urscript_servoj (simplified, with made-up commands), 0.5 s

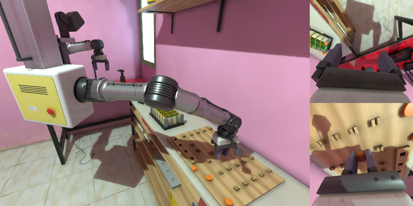R joints 61 118 -103 70 119 -60 -87, 40 -841 60, 0 -1 -100, -50 87 0, 24. L joints 113 19 -87 99 113 -97 82, 449 12 336, 0 0 -100, 0 100 0, 94. Torso joints 218. Base. Camera -543 -677 557, 88 23 -41, 25 -97 -1
right: servoj([1.0686, 2.0542, -1.7970, 1.2158, 2.0704, -1.0476, -1.5197])
right: rq_move(190)
left: servoj([1.9638, 0.3317, -1.5103, 1.7283, 1.9703, -1.6922, 1.4325])
left: rq_move(0)
set_torso([0.218])
set_base([0.000, 0.000, 0.0000])

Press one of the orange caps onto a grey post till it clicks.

right: servoj([0.9080, 2.1534, -1.5128, 1.3913, 2.0355, -1.1613, -1.3634])
right: rq_move(255)
left: servoj([1.9645, 0.3320, -1.5100, 1.7267, 1.9706, -1.6935, 1.4310])
set_base([0.000, 0.000, 0.0001])
